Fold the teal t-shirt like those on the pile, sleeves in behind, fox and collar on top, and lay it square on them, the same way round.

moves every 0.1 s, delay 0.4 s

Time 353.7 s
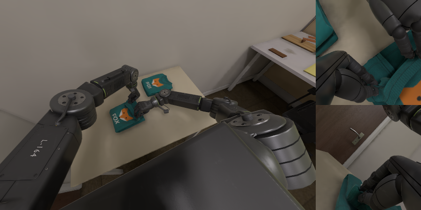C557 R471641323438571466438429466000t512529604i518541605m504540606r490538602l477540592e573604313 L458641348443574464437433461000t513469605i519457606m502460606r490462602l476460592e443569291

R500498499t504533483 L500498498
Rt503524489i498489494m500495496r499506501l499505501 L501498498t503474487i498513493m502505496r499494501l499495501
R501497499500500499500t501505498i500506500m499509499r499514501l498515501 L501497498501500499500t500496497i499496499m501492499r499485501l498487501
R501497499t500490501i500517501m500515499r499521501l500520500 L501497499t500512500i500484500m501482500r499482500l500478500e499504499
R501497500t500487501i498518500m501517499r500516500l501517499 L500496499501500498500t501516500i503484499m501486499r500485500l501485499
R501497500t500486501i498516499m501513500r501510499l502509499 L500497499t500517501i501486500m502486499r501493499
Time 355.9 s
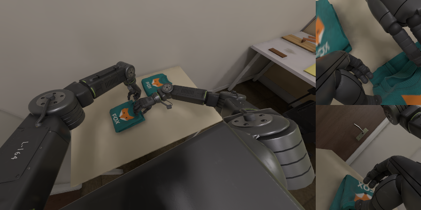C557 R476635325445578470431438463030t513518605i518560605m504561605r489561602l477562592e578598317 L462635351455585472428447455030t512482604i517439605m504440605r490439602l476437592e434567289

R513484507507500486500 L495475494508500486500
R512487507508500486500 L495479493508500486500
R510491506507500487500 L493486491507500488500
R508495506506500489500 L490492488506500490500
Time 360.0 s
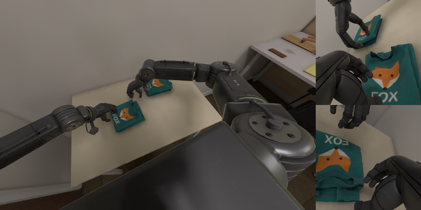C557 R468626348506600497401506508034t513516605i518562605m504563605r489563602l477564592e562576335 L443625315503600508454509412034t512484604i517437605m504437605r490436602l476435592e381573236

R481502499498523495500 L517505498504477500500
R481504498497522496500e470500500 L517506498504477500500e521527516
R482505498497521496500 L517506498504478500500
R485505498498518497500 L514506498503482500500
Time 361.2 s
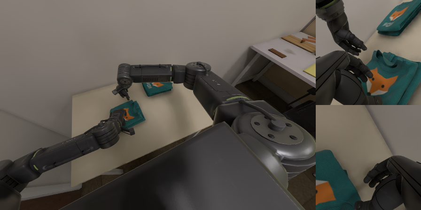C557 R453629348516597484426523563034t513516605i518562605m504563605r489563602l477564592e539577336 L459630314499598519513519403034t512484604i517437605m504437605r490436602l476435592e394589250

R487508495498515497500e474487498 L500505503502482503500e580452537
R488507495498514497500e475488497 L505505502502484503500e568471525
R489507495498513498500e478490497 L507505502501486502500e556484517
R491506496499511498500e482493497 L507505501501488501500e543491512
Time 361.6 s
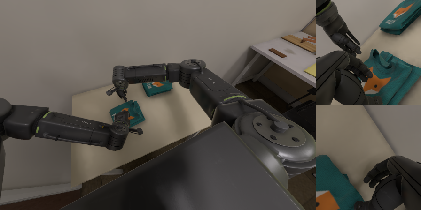C557 R450631347516597480434525571034t513516605i518562605m504563605r489563602l477564592e533574336 L462633313498598520523520405034t512484604i517437605m504437605r490436602l476435592e408552279

hold
hold
R499500498500502500500
L501500499
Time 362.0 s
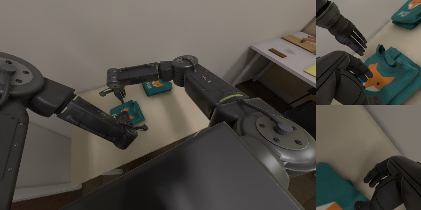C557 R446634346516596475447530580034t513516605i518562605m504563605r489563602l477564592e526570335 L462635314491597522539523411034t512484604i517437605m504437605r490436602l476435592e429540289

R500499499
hold
hold
R500503499 L500502499500502500500
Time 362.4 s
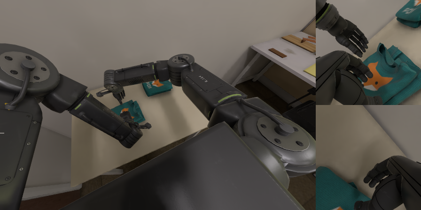C557 R444635345515595473454531583034t513516605i518562605m504563605r489563602l477564592e523569335 L463636315489597522547524415034t512484604i517437605m504437605r490436602l476435592e436538290

R501506498 L499506499500503500500e494508500
R501510497 L499510499500505500500e491512500
R501512497 L498512499500506500500e488516499
R501514497 L498513499500507500500e488515499
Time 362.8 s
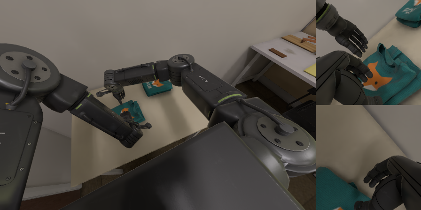C557 R444635345515595473455531583034t513516605i518562605m504563605r489563602l477564592e523569335 L463636315489597521547524415034t512484604i517437605m504437605r490436602l476435592e436538290

R501514497 L498513499500507500500e487517498
R501514498 L499513499500507500500e488517498
R501514498 L499513499500507500500e488516498
R501513499 L500513499e489516498
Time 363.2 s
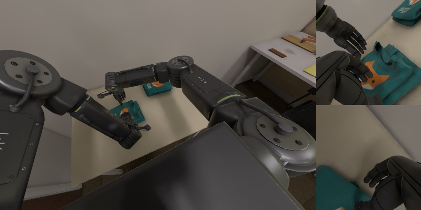C557 R444638345515595473455531583034t513516605i518562605m504563605r489563602l477564592e523570334 L463638315490597522543524413034t512484604i517437605m504437605r490436602l476435592e434541290

R501512499 L500512499e490517498
R500511498 L500511499e490518497
R500509499 L500509500e491515498
R500508499e498506498 L500509499e494514498
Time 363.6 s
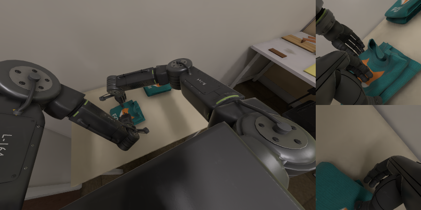C557 R445643345515595473455531583034t513516605i518562605m504563605r489563602l477564592e523573333 L463643315491597522536524410034t512484604i517437605m504437605r490436602l476435592e431546290

R501506499 L500507500
R501505499 L500505499
R501504499 L500504499
hold
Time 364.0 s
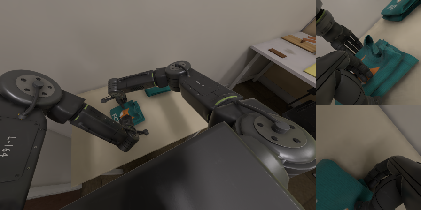C557 R445646345515595473455531583034t513516605i518562605m504563605r489563602l477564592e522575333 L463646315492597522534524409034t512484604i517437605m504437605r490436602l476435592e428551289

L500502499
R500501499
hold
hold
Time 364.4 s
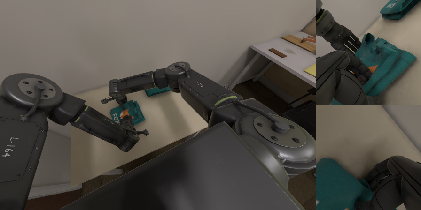C557 R445647345515595473455531583034t513516605i518562605m504563605r489563602l477564592e522575332 L463648315492597522534524409034t512484604i517437605m504437605r490436602l476435592e427553289

Lt500502501
hold
Rt500501500
hold
Lt501501500i500501500l500501500
Rt500505500i500496500m500495500r500496500l500496500 L500502501t500496500i500505500m500504500r500505500l500506500
R501501498 Lt500495500e497504499
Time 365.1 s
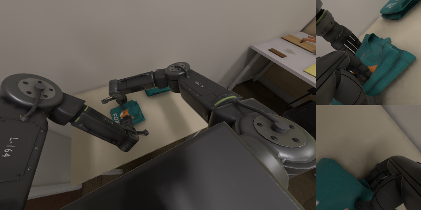C557 R444648345514595473454531584033t513516605i518562605m504563605r489563602l477564592e521576333 L462648315492597522534524409033t512483605i517437605m504437605r490436602l476435592e427554289

R502501497t500505500i500496500m500495500r500496500l500496500 L499502502i500505500m500504500r500505500l501505500
R502501497t500505500i500496500m500495500r500496500l500495500 L498502503t500496500i500506500m500504500r500505500l501505500e493507497
R502501496t500505500i500496500m500495500r500496500l500495500 L498502503t500496500i500506500m500504500r500505500l500505500e493507497
R502501496t500505500i500496500m500495500r500496500l500495500 L499502503t500496500i500506500m500504500r500505500l500505500e491509496
R502501496t500506500i500496500m500495500r500496500l500495500 L499502503t500496500i500507499m500504500r500505500l500505500e492510496
R502501496t500507499i500495500m500495500r500496500l500494500 L499502503t500496500i500507499m500504500r500505500l500505500e492509496
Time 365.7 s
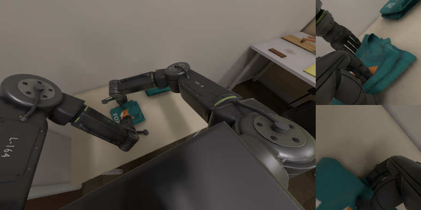C557 R444648345515595473454531584026t513519605i517558605m504558605r489559602l477561592e522576332 L462648315492597522534523409027t512480605i517441605m504440605r490441602l476440592e426554289

R502502496t500507499i500495500m500495500r500496500l500494500 L499503503t500495500i500507499m500504500r500505500l500505500e492509496
R502502496t500507499i500495500m500495500r500496500l500494500 L498503502t500495500i500506500m500504500r500505500l500505500e493509496
R502502496t500502500i500494500m500494500r500496500l500494500 L498503502t500494500i500506500m500504501r500505500l500505500e493508496
R502502496i500494499m500494499r500495500l500494500 L499503502t500494499i500507499m500505500r500506500l500505500e492507496
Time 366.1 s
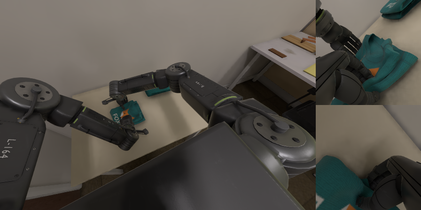C557 R445648344515595473454531584017t513523605i518554605m504552605r490554602l477554592e522576333 L462648316492597522534524409017t512475605i517447606m504445605r490447602l477447592e424556288

R502502496i500492499m500493499r500495500l501494500 L499504502500500500500t500492499i500502499m500505500r500506499l500505500e494506497
Ri500493499m500493499r500495500l501495500 Lt500497499m500506500r500507499l500505500e496505498
Ri500493499m500493499r500495500 Lm500506500r500506499
Ri500493498r500495500 L500504500t500488496i500506498m500503498r500503499l501500500
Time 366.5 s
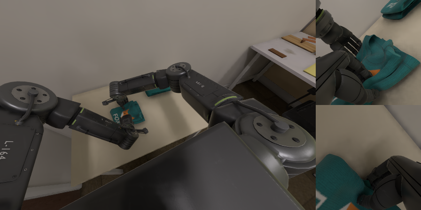C557 R446648343515595473454531584010t512525605i518549606m504548606r489549602l476547592e523576333 L462648317492597523535524409009t513472605i518451606m504449605r490452603l477454592e421558287

Rt502521494i499491496m500494496r500495500 Lt502474490i499513495m500505496
Rt504535486i498485493m501491494 L500504499t504464482i499519492m501508495
Rt506543479i497481490m501489493 Lt504463480i499520491m501509496
Li499521490
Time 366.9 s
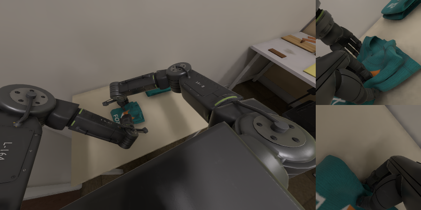C557 R446649342515595473455531584009t512522606i518544606m504543607r489543602l477540592e523576333 L461649318491597523534525409007t513473606i518453606m503453606r489458603l476459592e420559286

hold
Lr501503499
Rt505541479m501488493
hold
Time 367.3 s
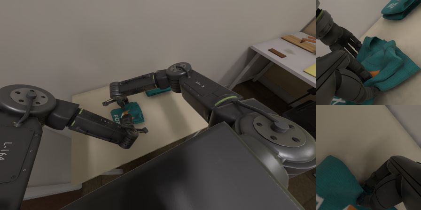C557 R446649342515595473455531583004t512524605i517541605m505541606r489540603l477540592e523576333 L461649318491597523534525409003t513469605i516453606m504454605r489457603l477458592e420559286

hold
Ri497481490
R500500500 L500501499
R500498500 L500499499
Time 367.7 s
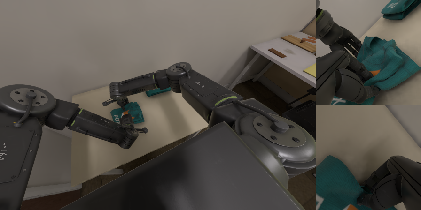C557 R446649342515595473455531583003t512525605i518541605m503541606r489540603l477540592e523576333 L461649318491597523535525409003t514469605i518453606m505454605r489457603l477458592e420559286

R500494500i497480489 L500495499e503492502
R500491500 L500492499e505488503
R500488500 L501489498e504485503
R500486500 L501487498t504464480e502484502
R500485500 L501485498e501486501
R500485500 L501484498l500501500e500486501
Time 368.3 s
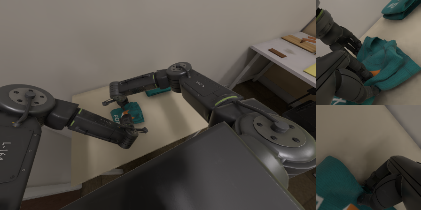C557 R446648342515595473455531583003t512526605i518541605m502541606r489539603l477540592e523576333 L461648318492597523535524409003t514469605i518453606m505454605r489457603l477458592e420558286

R500485499 L501485499m500509495e501485500
R500485499 L500485499
R500486499 L500486499
R500487500 L500486499i497522490
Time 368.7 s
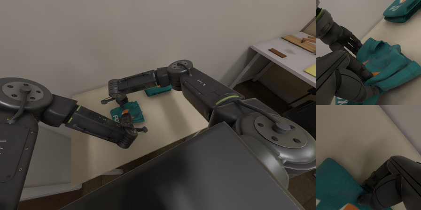C557 R446644342515595473454531584003t512526605i518542605m502541606r489539603l477540592e524574334 L461645317492597523535524409002t514469605i519453606m504454605r490458603l477458592e421554287

R500488499 L501488499
R500490499 L501490499
L500493499t504464479i497522489
L500496499r500503499
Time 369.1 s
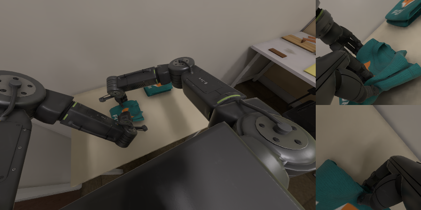C557 R446640342514595473455531584003t512526605i518542605m502541606r489539603l477540592e524571334 L461640317492597523535524409002t514469605i519453606m505454605r490458603l477459592e421549287

hold
hold
hold
hold
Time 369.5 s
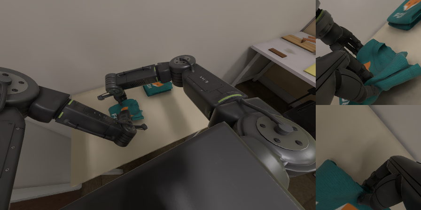C557 R446636342515595473454531584003t512526605i518542605m502541606r489539603l477540592e525570335 L462636317492597523535524409002t514469605i519453606m505454605r490458603l477459592e420547286

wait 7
R500496500 L500496500500500501500e504496501
R500492501499500501500 L500493501
R500489503499500502500 L500490503499500502500
R501487504499500503500 L500488504498500503500
R500486506498500504500 L500487505498500503500
R500485507498500504500 L500485506498500504500
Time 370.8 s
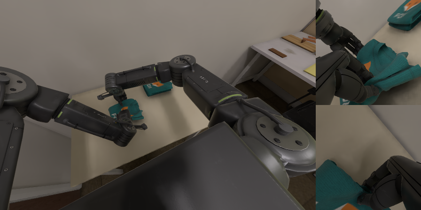C557 R446636342515595473455531584003t512526605i518542605m502541606r489539603l477540592e525570335 L462636317491597523535524409002t514469605i518453606m505454605r489458603l477459592e420546286

R500486508498500504500 L500485508498500504500
R500486509498500504500 L499485509498500504500
R500486510498500504500 L499486510498500504500e507485500
R500487511498500504500 L499487510498500504500e507486500
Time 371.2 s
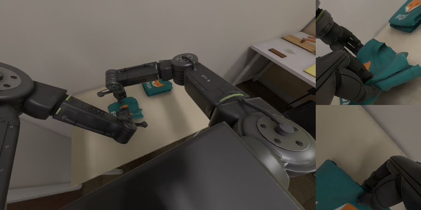C557 R446633344512595471454531583003t512526605i518542605m502541606r489539603l477540592e526569336 L461633319489597521534524409002t514469605i518453606m505454605r489458603l477459592e421543286

R500488512498500504500 L499489511498500504500
R499489513498500505500 L499490512498500504500
R499490513498501505500 L499491513498501505500
R500492514498501504500 L499491514498501504500
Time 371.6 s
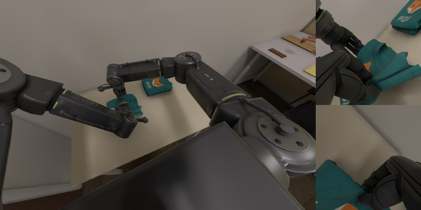C557 R445629347508595469452531582003t512526605i518542605m502541606r489539603l477540592e528568336 L461629322485597519533523408002t514469605i518453606m505454605r489458603l477459592e422539286

R500493515498501504500 L499492515498501504500
R500493515498501504500 L499493515498501504500
R500494514498501504500 L499494514
R500495514 L499495514499501503500e502503501
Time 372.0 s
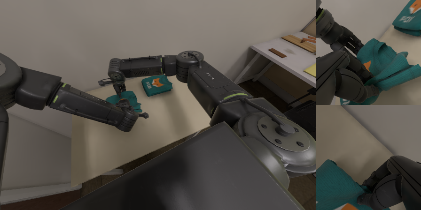C557 R445626351503594467451530582003t512526605i518542605m502541606r489539603l477540592e530567337 L460626326480597517531522408002t514469605i518453606m505454605r489458603l477459592e424535286

R500496512499500503500 L499496512499500503500e497504500
R500497511499500503500 L499497511499500503500e495508500
hold
hold
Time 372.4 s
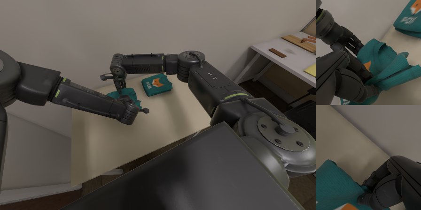C557 R445624355500594465451530582003t512526605i518542605m502541606r489539603l477540592e531567337 L460624330477596515530522407002t514469605i518453606m505454605r489458603l477459592e425534286

hold
hold
hold
B501497500
